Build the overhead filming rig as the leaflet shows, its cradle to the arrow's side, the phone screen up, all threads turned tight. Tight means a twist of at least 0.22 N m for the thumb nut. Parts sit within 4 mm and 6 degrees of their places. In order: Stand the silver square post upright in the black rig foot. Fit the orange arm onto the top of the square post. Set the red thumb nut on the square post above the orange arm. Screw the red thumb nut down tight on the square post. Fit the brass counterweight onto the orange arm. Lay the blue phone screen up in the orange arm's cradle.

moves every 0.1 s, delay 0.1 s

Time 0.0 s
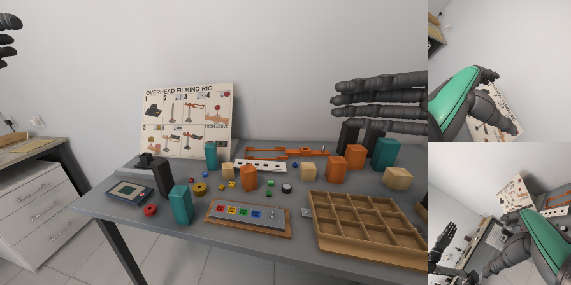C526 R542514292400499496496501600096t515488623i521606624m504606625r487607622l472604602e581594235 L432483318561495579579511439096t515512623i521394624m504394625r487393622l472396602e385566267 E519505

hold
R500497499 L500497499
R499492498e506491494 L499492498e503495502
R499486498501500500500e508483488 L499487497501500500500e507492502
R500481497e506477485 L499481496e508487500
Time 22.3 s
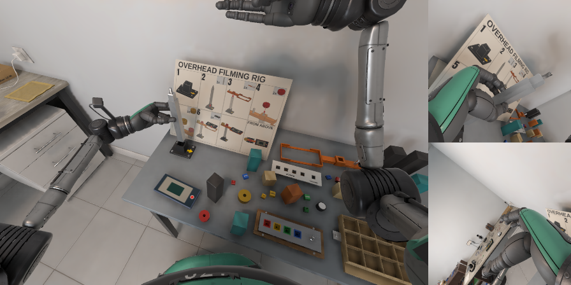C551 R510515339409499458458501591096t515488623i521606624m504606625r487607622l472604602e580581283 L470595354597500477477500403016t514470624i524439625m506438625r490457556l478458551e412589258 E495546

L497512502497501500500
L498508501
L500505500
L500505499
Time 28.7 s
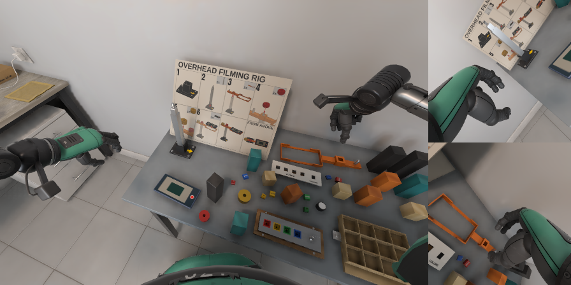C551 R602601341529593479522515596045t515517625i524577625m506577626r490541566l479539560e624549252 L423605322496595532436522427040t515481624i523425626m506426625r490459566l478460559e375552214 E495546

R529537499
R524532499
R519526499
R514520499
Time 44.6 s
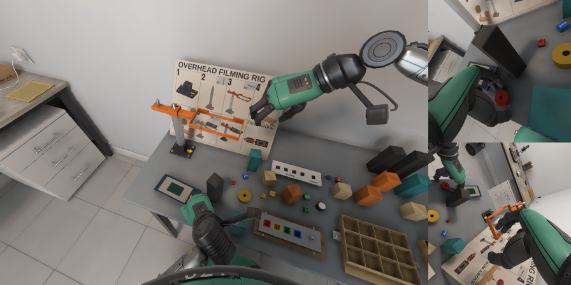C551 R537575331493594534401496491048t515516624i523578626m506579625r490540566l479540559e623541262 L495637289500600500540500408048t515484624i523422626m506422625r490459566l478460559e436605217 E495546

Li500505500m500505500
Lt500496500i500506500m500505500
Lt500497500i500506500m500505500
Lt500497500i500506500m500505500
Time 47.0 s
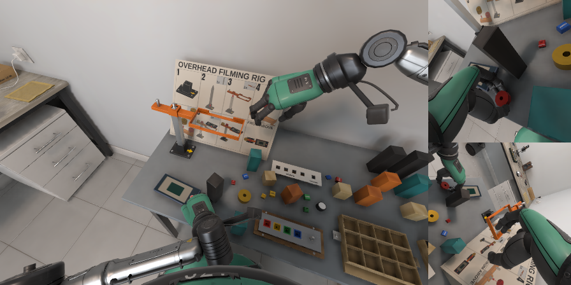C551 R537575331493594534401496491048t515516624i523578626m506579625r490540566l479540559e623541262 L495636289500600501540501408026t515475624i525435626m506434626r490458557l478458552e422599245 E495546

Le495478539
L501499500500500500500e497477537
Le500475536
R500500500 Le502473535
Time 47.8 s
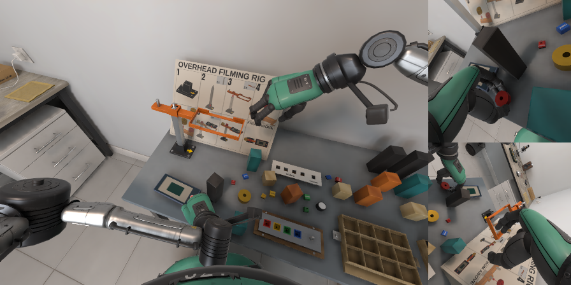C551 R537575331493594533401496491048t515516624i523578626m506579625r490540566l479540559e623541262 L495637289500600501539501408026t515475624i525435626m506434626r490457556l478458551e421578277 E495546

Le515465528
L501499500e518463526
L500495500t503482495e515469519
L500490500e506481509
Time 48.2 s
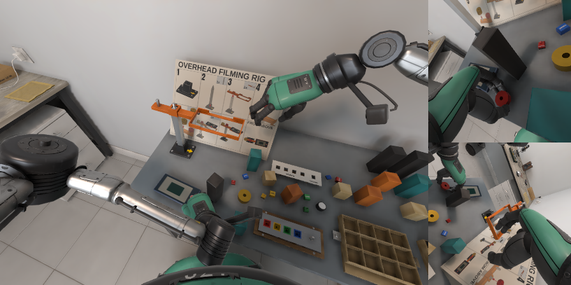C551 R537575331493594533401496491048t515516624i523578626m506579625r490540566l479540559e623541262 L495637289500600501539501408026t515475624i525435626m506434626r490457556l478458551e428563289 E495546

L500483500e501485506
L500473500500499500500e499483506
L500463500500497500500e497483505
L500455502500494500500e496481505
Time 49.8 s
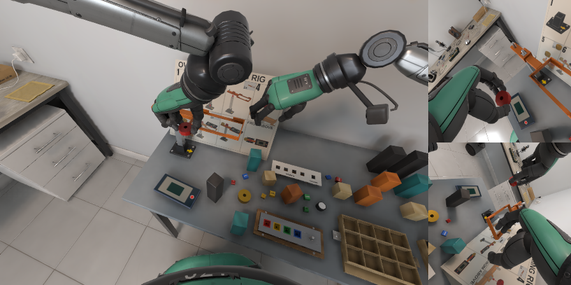C551 R537575331493594534401496491048t515516624i523578626m506579625r490540566l479540559e622541262 L483571322499600500589500455026t517475624i525435626m506434625r490457556l478458551e429496286 E495546

L482487549501477501500t501482496i497511497e515510509
L483495547501476501500e521515512
L485505540501476501500e523519513
L488515531501477501500e522524513
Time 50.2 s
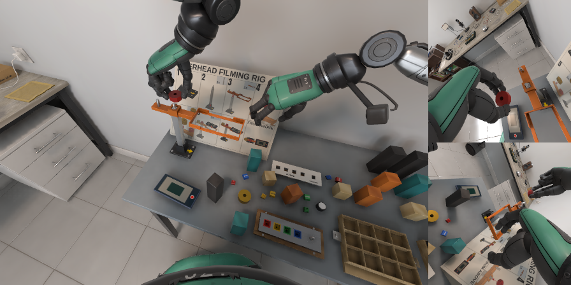C551 R537575331493594534401496491048t515516624i523578626m506579625r490540566l479540559e623541262 L476565340499600499599501483026t517475624i524435626m506434625r490457556l478458551e435500289 E495546

L492518522501480501500e521523511
L495519513500484500500
L498513506501490500500
L499506502501496500500
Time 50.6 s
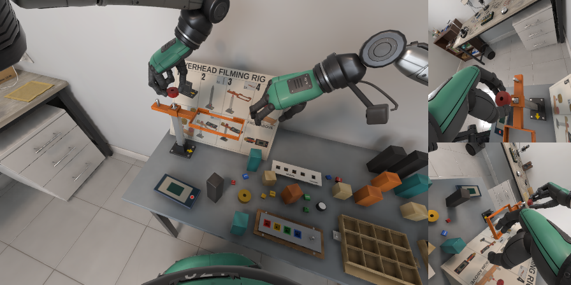C551 R537575331493594533401496491048t515516624i523578626m506579625r490540566l479540559e623541262 L471571353499600499598501518026t516476625i523435626m506434625r490457556l478458551e444510294 E495546

hold
Lt500481495i499510497m500508497
hold
L499503500
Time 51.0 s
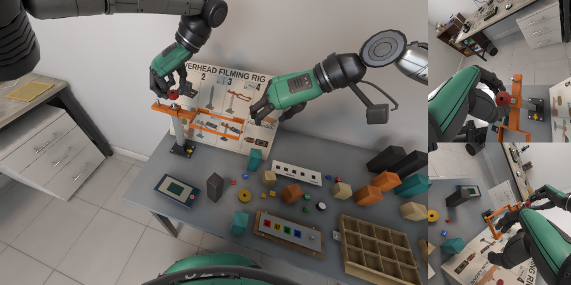C551 R537575331493594534401496491048t515516624i523578626m506579625r490540566l479540559e623541262 L471573353499600499598501522026t516476625i523435626m506434625r490457556l478458551e445511294 E495546

L497511500501500500500
L496513500
L498508500
L500505500
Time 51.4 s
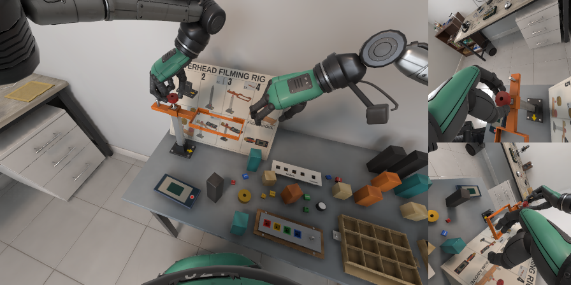C551 R537575331493594533401496491048t515516624i523578626m506579625r490540566l479540559e623541262 L470576354499600500598501522026t515476625i524435626m506434625r490457556l478458551e443512295 E495546

L500505500
L500507500
L500508499
L500506499
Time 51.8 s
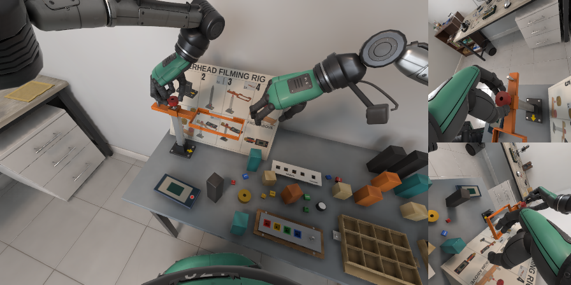C551 R537575331493594534401496491048t515516624i523578626m506579625r490540566l479540559e622541262 L470578354499600500598501522026t515476625i524435626m506434625r490457556l478458551e443514295 E495546

hold
L500500500
hold
hold
L500500500500511500500t501491498i499505499m500504499
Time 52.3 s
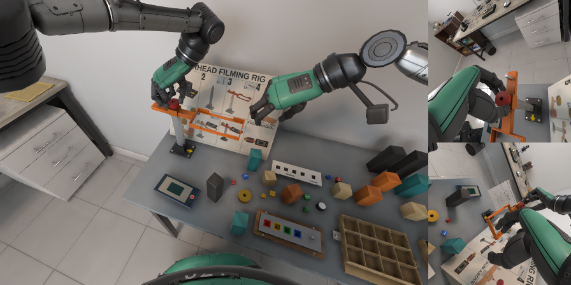C551 R537575331493594534401496491048t515516624i523578626m506579625r490540566l479540559e623541262 L470581354499600500598501522026t515476625i524435626m506434625r490457556l478458551e443515295 E495546

L500501501500523499500t500501500i500501500m500501500e486486495
L499501501500537499500i500499500m500499500
L499501500500548500500
L500501499500553500500e456490488
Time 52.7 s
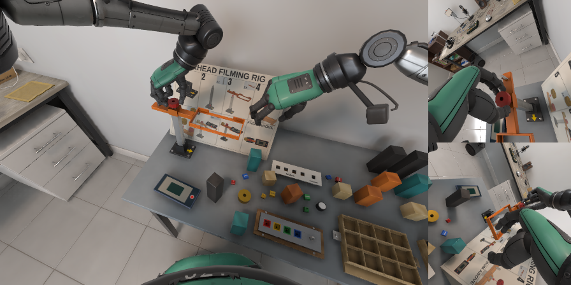C551 R537575331493594534401496491048t515516624i523578626m506579625r490540566l479540559e622541262 L470581354500600500599500489029t516478625i524435626m506434626r490457556l478458551e437510293 E495546

L500499500501554500500
L499499500501554500500
L499499499500554500500e454499479
L499499500500554500500t499498500
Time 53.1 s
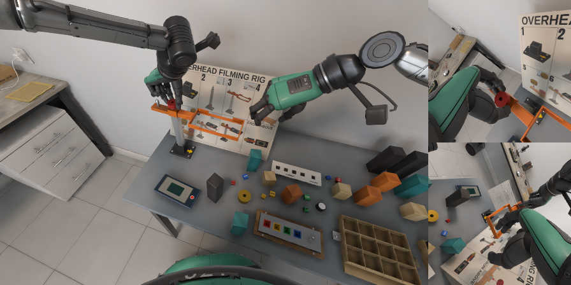C551 R537575331493594533401496491048t515516624i523578626m506579625r490540566l479540559e623541262 L470582354499600500561501421030t516478625i524434626m506433626r490457556l478458551e418507287 E495546

L499499500500554499500e458509477
L498500500500550499500
L498500501501545499500e475512485
L498500501501542499500i500502500
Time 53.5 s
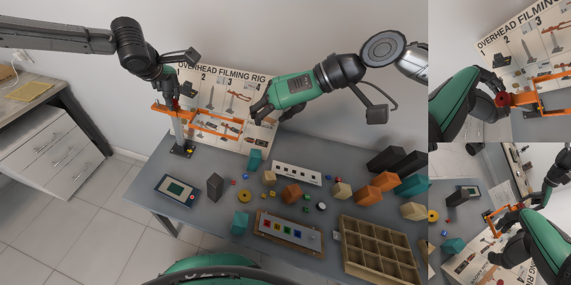C551 R537575331493594533401496491048t515516624i523578626m506579625r490540566l479540559e623541262 L470581353499600500486500401030t516477625i524433626m506433626r490457556l478458551e401510278 E495546

L498500501500539499500t499497499
L499500502500538499500
L499500501500540500500t499497499i499503499e496538506
L499500501499542500500e502547510
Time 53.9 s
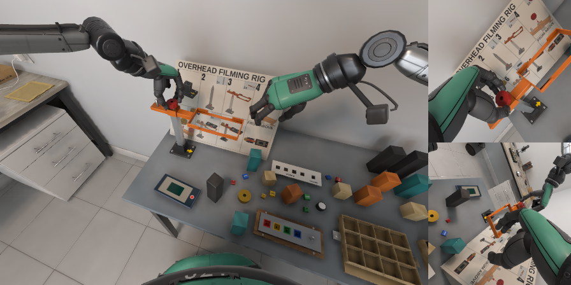C551 R537575331493594534401496491048t515516624i523578626m506579625r490540566l479540559e623541262 L470581354500600500432500426029t516477625i524433626m506433626r490457556l478458551e396517276 E495546

L498501500499546500500
L499501500500550500500i500503499
L500500500500553500500t498498500m500501500
L501501500500555500500r500501502l500501502
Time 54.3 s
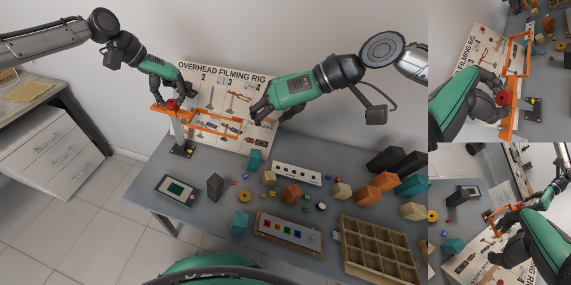C551 R537575331493594534401496491048t515516624i523578626m506579625r490540566l479540559e623541262 L470581354500600500401500485029t516477624i523433626m506433626r490457556l478458551e401533283 E495546

L501501500500555500500t499495499i500504499m500503499r500502509l501502508e559499529
L501501500500553500500t501492498r500502506l501502505
L500501500500548501500t501493499r500500502l501500502
L501500499500529501500t501494499r500499498l500499498e548491509
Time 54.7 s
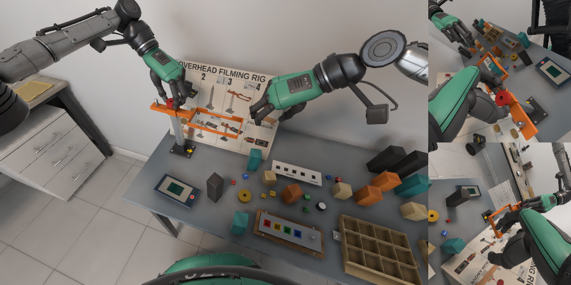C551 R537575331494594533401496491048t515516624i523578626m506579625r490540566l479540559e623541262 L470581354501600500415501553028t515477624i524434625m506433625r490459561l478460555e425534295 E495546

L500499499501510502500t500494499i499504499m500503499r500499497
L497499501501502502500l500499498e506491500
Le506490500
hold
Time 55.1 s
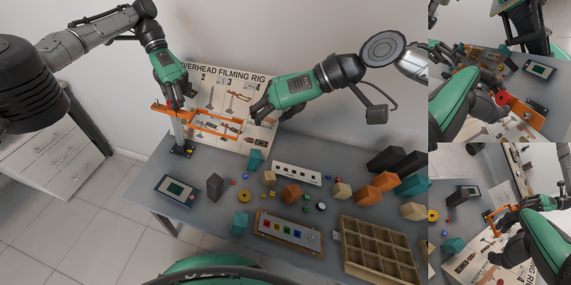C551 R537575331493594534401496491048t515516624i523578626m506579625r490540566l479540559e622541262 L470581354501600499439501579028t516476624i524434625m506434625r490459560l478459554e437531297 E495546

Lt500496499i500503499m500502499r500500499e503492500
L500500500500504500500t500499500i500501500m500501500r500499500
L500500500501507500500t500501500i500499500m500499500r500500501
L500500499500508500500t500501500i500498500m500498500r500500501
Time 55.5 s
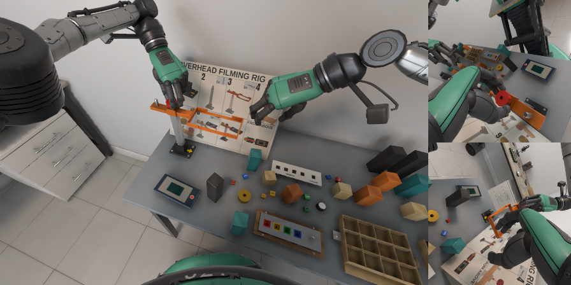C551 R537575331493594534401496491048t515516624i523578626m506579625r490540566l479540559e622541262 L470581354500600499441501581028t516477624i524433625m506434625r490458559l478459554e440528297 E495546

L499500499500508501500t500502500i500498500m500497500
L499504498499508501500t500503500i500498500m500497500
L500502499499508500500t499506500i500493500m500493500r500501501l500501501e528509498
L501498500501505500500i500492500m500492500r500501503l501502503
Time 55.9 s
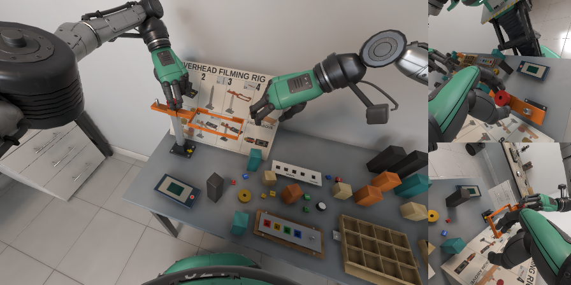C551 R537575331493594534401496491048t515516624i523578626m506579625r490540566l479540559e623541262 L469582354500600499451501587033t516479624i524431625m506430625r490458560l478459554e446530298 E495546

L501493503502502500500r500502503e511500498
L499498501500494500500r500501503l501501503e492493499
L500501500500486500500r500500502l500500502
L499499500500477500500r500500502l500500502e453476497
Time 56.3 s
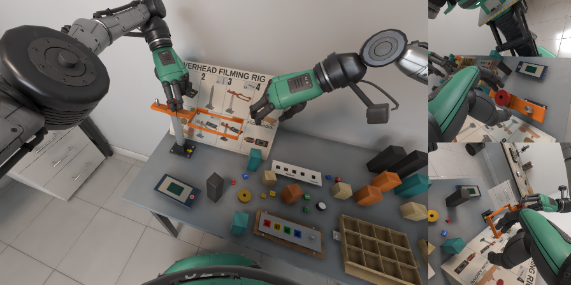C551 R537575331493594534401496491048t515516624i523578626m506579625r490540566l479540559e622541262 L470581354500600500454500589045t515484624i524423626m506423625r490460563l479461556e449530297 E495546

L499499500500464500500r500500502l500500502
L499498500500455500500e430486483
L499498499500449499500e427496477
L500498500501445499500e431503471
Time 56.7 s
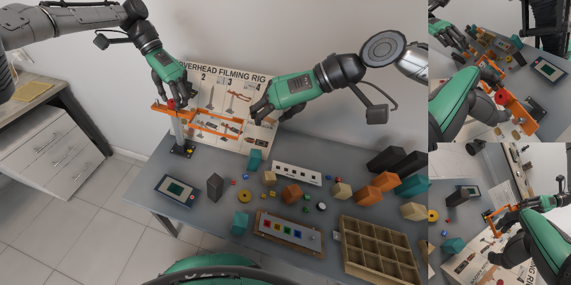C551 R537575331493594533401496491048t515516624i523578626m506579625r490540566l479540559e623541262 L469582354499600499416500554046t515484624i524423626m506422625r490460565l479461559e426521294 E495546

L500497500501444499500
L500498500501445499500
L501498500501450499500e477470474
L502500499500455499500
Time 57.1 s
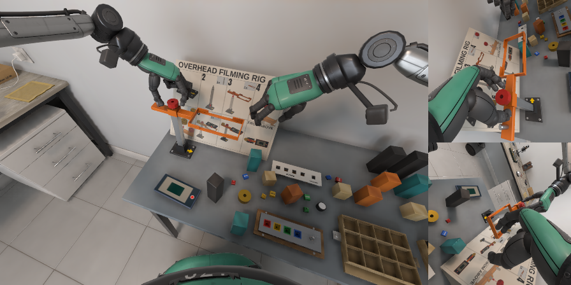C551 R537575331493594533401496491048t515516624i523578626m506579625r490540566l479540559e623541262 L470581354499600500403499476046t515484624i524423626m506422625r490460566l479461559e402518282 E495546

L501500499500460500500
L502499500500467500500e522453492
L501500500500471500500
L500500500500473500500e534460495
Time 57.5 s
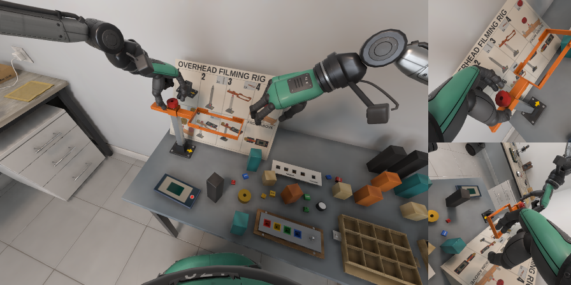C551 R537575331493594533401496491048t515516624i523578626m506579625r490540566l479540559e623541262 L470581354500600500433500426046t515484624i524423626m506422625r490460566l479461559e405500276 E495546

L500500500500473500500e525476497
L500500500500471500500e518487500
L500500500500468500500e514494503
L501498501500467500500e509501506
